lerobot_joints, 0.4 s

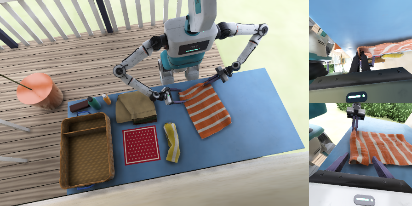R joints 59 69 -92 115 -45 38 -89, 338 -98 33, -4 86 -50, 100 5 0, 96. L joints 4 83 -49 129 131 -27 -93, 270 130 25, 11 -86 -50, 99 13 0, 7. Torso joints 330. Base. Camera 850 -400 1296, -37 6 -93, 22 98 -3
{"right_j1.pos": 59.2, "right_j2.pos": 68.7, "right_j3.pos": -92.3, "right_j4.pos": 114.5, "right_j5.pos": -44.6, "right_j6.pos": 37.7, "right_j7.pos": -89.2, "right_grip.pos": 75, "left_j1.pos": 4.5, "left_j2.pos": 82.8, "left_j3.pos": -48.7, "left_j4.pos": 129.0, "left_j5.pos": 130.7, "left_j6.pos": -27.3, "left_j7.pos": -92.5, "left_grip.pos": 5, "t1.pos": 330.4, "forward.pos": 0.0, "left.pos": 0.0, "turn_left.pos": 0.0}

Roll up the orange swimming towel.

{"right_j1.pos": 58.3, "right_j2.pos": 67.4, "right_j3.pos": -92.6, "right_j4.pos": 113.8, "right_j5.pos": -45.1, "right_j6.pos": 36.6, "right_j7.pos": -89.4, "right_grip.pos": 75, "left_j1.pos": 4.6, "left_j2.pos": 82.8, "left_j3.pos": -48.8, "left_j4.pos": 128.9, "left_j5.pos": 130.3, "left_j6.pos": -27.3, "left_j7.pos": -92.2, "left_grip.pos": 4, "t1.pos": 330.3, "forward.pos": 0.0, "left.pos": 0.0, "turn_left.pos": 0.0}
